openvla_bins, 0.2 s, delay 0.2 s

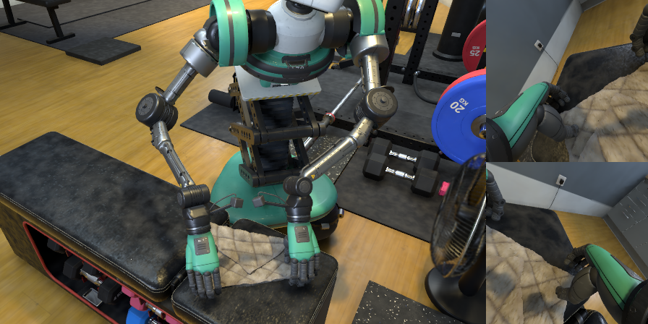R -74 295 917, 6 79 61, 18 60 -78, 49, tips 15 15 124, 21 79 125, 4 79 125, -12 80 122, -28 81 109. L 124 279 947, -8 79 60, -17 -61 78, 51, tips 15 -14 124, 21 -80 125, 4 -80 125, -13 -80 121, -28 -82 109. Camera 1268, 1 -80 -59

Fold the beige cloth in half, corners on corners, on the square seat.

128 130 129 128 128 128 131 128 128 128 128 128 128 128 128 128 128 128 128 128 128 128 128 129 129 128 128 128 134 128 128 128 128 128 128 128 128 128 128 128 128 128 128 128
